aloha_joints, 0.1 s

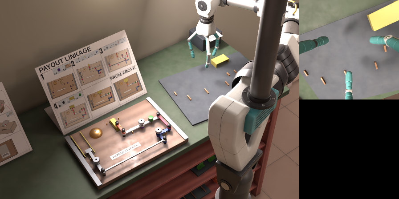R joints 52 73 -57 76 -99 84 -16, 492 -527 102, -1 1 -100, -96 -28 1, 92, tips 0 -53 200, 46 26 200, -46 26 199. Torso joints 472. Base. Camera -389 808 1395, 49 -53 -70, -76 -65 -4
[0.913, 1.276, -1.001, 1.333, -1.727, 1.468, -0.271, 0.53, 0.000, -0.053, 0.200, 0.046, 0.026, 0.200, -0.046, 0.026, 0.199, 0.472, 0.000, 0.000, 0.000]

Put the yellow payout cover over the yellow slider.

[0.911, 1.264, -0.982, 1.103, -1.719, 1.447, -0.178, 0.53, 0.000, -0.053, 0.200, 0.046, 0.026, 0.200, -0.046, 0.026, 0.199, 0.472, 0.000, 0.000, 0.000]
